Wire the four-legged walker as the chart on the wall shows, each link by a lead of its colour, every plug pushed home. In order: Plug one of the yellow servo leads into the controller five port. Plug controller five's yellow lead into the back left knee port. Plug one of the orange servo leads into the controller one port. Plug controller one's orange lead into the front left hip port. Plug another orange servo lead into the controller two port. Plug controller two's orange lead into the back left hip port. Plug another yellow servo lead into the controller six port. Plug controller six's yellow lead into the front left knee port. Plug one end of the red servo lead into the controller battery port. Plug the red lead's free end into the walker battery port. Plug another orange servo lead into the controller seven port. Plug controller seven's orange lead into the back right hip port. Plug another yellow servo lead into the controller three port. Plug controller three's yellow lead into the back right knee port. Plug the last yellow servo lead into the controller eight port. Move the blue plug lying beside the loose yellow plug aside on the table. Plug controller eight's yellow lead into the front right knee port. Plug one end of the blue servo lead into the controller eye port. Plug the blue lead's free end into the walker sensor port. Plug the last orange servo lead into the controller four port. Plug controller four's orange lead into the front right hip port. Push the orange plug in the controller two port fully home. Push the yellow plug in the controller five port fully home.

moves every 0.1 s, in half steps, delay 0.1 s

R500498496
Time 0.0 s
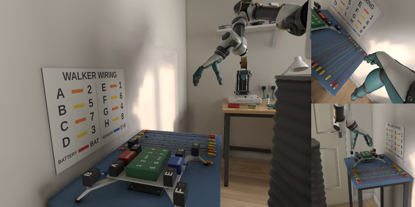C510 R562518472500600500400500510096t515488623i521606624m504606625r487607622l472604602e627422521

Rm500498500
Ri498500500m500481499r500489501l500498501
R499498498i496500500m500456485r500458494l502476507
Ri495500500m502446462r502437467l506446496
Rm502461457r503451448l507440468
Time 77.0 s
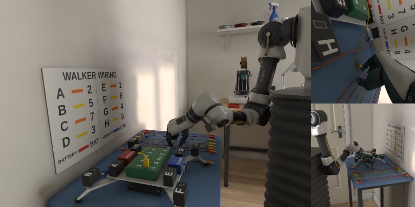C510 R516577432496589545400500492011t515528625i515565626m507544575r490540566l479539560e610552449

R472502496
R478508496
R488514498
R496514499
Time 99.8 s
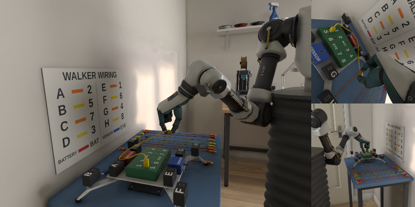C510 R508551402500598521400500499001t515535624i516558626m506546563r490543556l478542551e594545424

R485418420481508493500
R485420420481508493500
R486420418481506495500
R488422419480506497500
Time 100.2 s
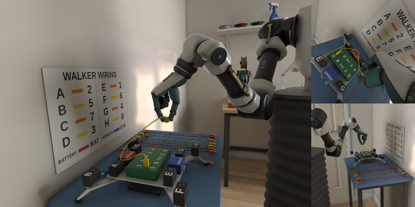C510 R504535386505599509400505504001t515535624i516558626m506546563r490543556l478542551e585535408

R488422419478508496500
R488422419478508496500
R490422419477508498500
R490422417478508500500
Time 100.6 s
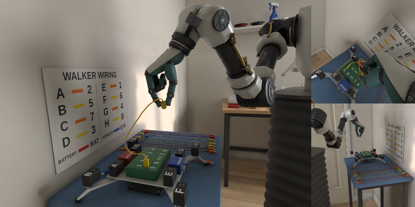C510 R501518366508599492401509509001t515535624i516558626m506546563r490543556l478542551e577518394

R490424417478508502500
R489424417480508503500
R485430415479510505500
R473438417480510507500
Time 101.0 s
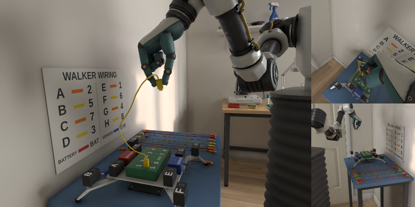C510 R499505351507598479401510513001t515535624i516558626m506546563r490543556l478542551e575508388

R451474437482512508500
R427510462483512511500
R417548494483512511500
R418566518482514513500
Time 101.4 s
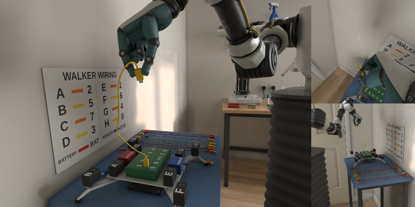C510 R487502339499595468402506520001t515535624i516558626m506546563r490543556l478542551e571497385

R426580536484514513500
R434580544485514511500
R441582548487514512500
R444584552487514512500
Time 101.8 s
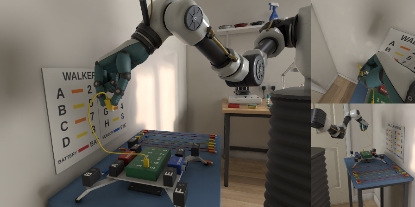C510 R471518345489590458404502529001t515535624i516558626m506546563r490543556l478542551e567504393

R448584553488512510500
R452586555488512508500
R456590554489510507500
R463590552492508505500
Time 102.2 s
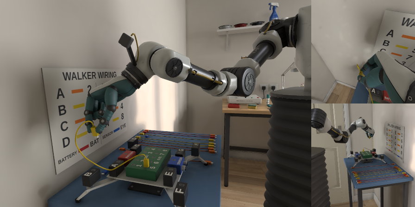C510 R459538357479585452407499537001t515535624i516558626m506546563r490543556l478542551e564514404

R471582543494506504500
R480572531495504502500
R492550516
R499530508
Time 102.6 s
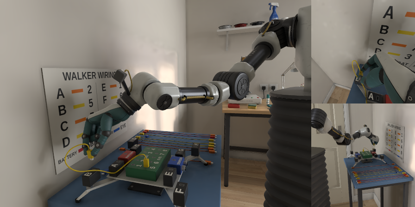C510 R454552363477583449408499540001t515535624i516558626m506546563r490543556l478542551e563516409

R501512503
hold
hold
hold
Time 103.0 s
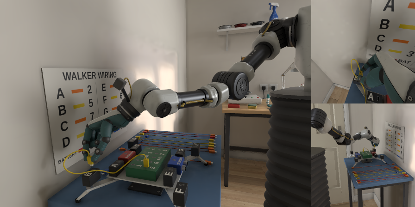C510 R453555364476583449408499540001t515535624i516558626m506546563r490543556l478542551e563516409

R504496500
hold
R506502500501500503500
R506512500504502506500
R508518501504502506500
R506514500t502515495i503483493
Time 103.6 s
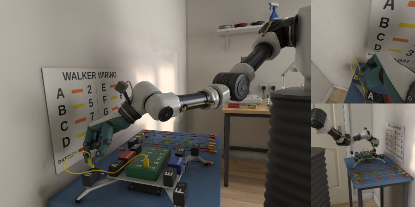C510 R454557364474583451409496541001t515535624i516558626m506546563r490543556l478542551e563517409

R506506502
R507504505
R506502507
hold
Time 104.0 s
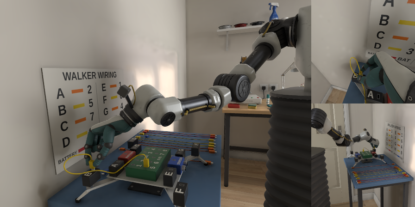C510 R454559364473583451409495541001t516535624i517557626m506546563r490543556l478542551e564518409

hold
hold
Rt502524490i504475488m500499500r500500501
R504502501t503533485i506467482
R505506504501496498500t504534484i507467481
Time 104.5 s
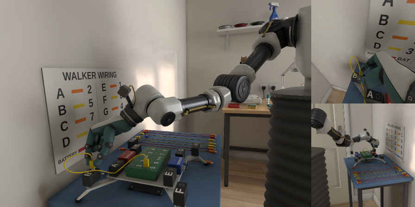C510 R454559365473583451409495541001t516535624i517557625m506545563r490543556l478542551e564518410

R505510504499492497500r500500499
R505514504499490497500i507467481
R505518504501492498500
R507522503503492499500
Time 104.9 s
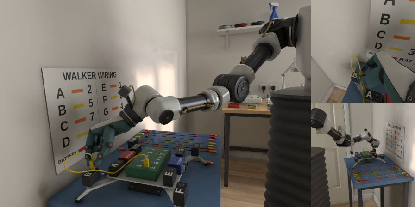C510 R454559365476582448407495536000t517535624i516556625m507545563r490543556l478542551e564518411

R508524501503494497500
R508526501501496496500
R508526501
hold
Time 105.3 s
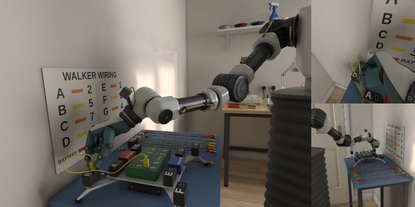C510 R454560365477582447406495533000t518535624i516556625m507545563r490543556l478542551e563518411

R510526502t500533484
hold
R508526501
hold
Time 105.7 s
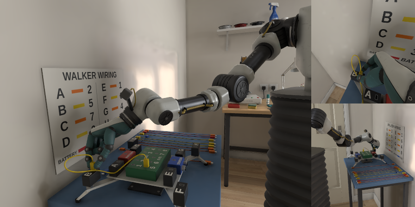C510 R454561365477582447406495533000t518536624i516556625m507545563r490543556l478542551e563518412

hold
R506510500t499518494i503482493
R506500500t500499500i500499500
R504500500t500498500i500502500
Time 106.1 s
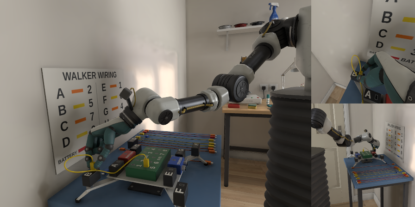C510 R454561365478582448406496533001t518535624i516557625m507545563r490543556l478542551e563518412

R504498500t500496500i500503500
R507486505t499496500i499505500m500500502r500499502l500499501
R508472514502498501500t498496500i499505500m500499505r500497503l501497503
R512464530509490504500t498498500i499503500m500499504r500498506l501498505
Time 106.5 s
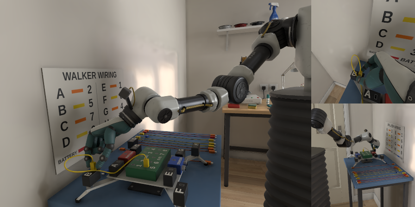C510 R455560366479583448406496533008t517530625i515562626m507545564r490542557l478541551e564519412

R515462544517482506500t498500500i500501500m500499506r500499504
R518468554522476510500m500500505l500500502
R518476556524474511500m500500505r500500502l500500502
R518486554524474511500
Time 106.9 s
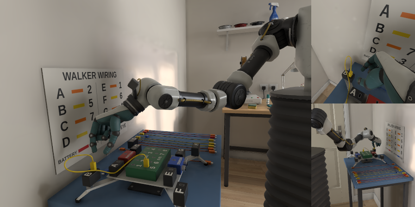C510 R457554375480588456403488520009t515530625i515564626m507543571r490540562l479539556e566525419

R517488551524472511500m500500502r500500502
R516492549524472511500r500500502l500500502
R514492548524472511500r500500502
R515494544524474511500r500500502
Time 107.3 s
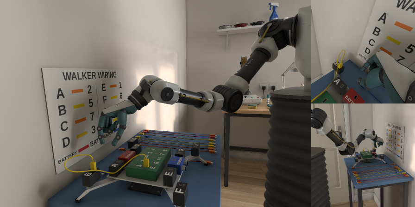C510 R460553386481593467402479498009t515530625i515564626m507543574r490540564l478539558e567530429

R514494544524474511500l501500501
R514496544524472511500
R514496544524472509500
R514498544524474509500
